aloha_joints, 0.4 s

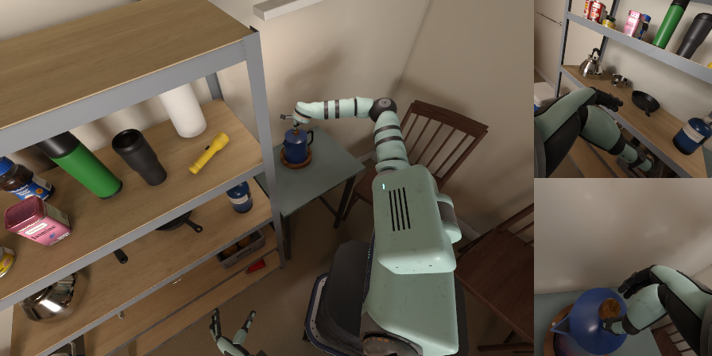R joints 63 100 -60 96 -146 94 -99, 486 -585 232, 22 1 -97, 7 -100 0, 44, tips 13 11 105, 18 67 105, 3 68 106. L joints -51 101 51 137 35 -11 145, 417 237 312, 27 -88 -39, -95 -31 2, 81, tips 13 10 103, 18 -89 104, 3 -89 105. Torso joints 232. Base. Camera 243 260 1023, 28 -53 -80, -93 -34 -10
[-0.896, 1.758, 0.895, 2.392, 0.609, -0.197, 2.527, 1.00, 0.013, 0.010, 0.103, 0.018, -0.089, 0.104, 0.003, -0.089, 0.105, 1.093, 1.744, -1.043, 1.667, -2.541, 1.643, -1.722, 0.54, 0.013, 0.011, 0.105, 0.018, 0.067, 0.105, 0.003, 0.068, 0.106, 0.232, 0.000, 0.000, 0.000]

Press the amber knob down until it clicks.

[-0.907, 1.756, 0.908, 2.394, 0.619, -0.198, 2.517, 1.00, 0.013, 0.010, 0.103, 0.018, -0.089, 0.104, 0.003, -0.089, 0.105, 1.239, 1.608, -1.135, 1.569, -2.677, 1.962, -2.000, 0.54, 0.013, 0.010, 0.105, 0.018, 0.068, 0.105, 0.003, 0.068, 0.106, 0.231, 0.000, 0.000, 0.000]
